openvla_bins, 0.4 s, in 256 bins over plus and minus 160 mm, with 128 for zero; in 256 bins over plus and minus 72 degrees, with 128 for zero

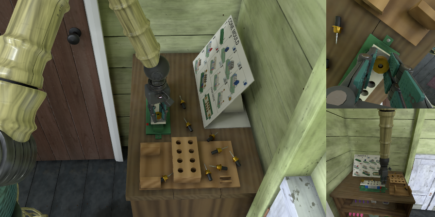R -19 21 1237, 1 68 74, -94 25 -22, 24. Base. Camera 1852, 0 -67 -74

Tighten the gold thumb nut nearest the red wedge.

128 128 128 128 128 128 86 128 128 128
